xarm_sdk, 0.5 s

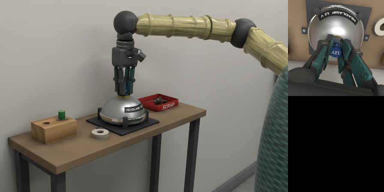R 740 23 133, 1 -1 -100, 15 99 -1, 21. Camera -163 877 466, 66 -70 -28, -72 -69 5
arm.set_servo_cartesian([739.6, 22.5, 132.7, -179.7, 0.5, 171.6])
arm.set_gripper_position(158)

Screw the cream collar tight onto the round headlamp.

arm.set_servo_cartesian([739.0, 22.5, 132.7, -179.8, 0.6, 171.6])
arm.set_gripper_position(317)
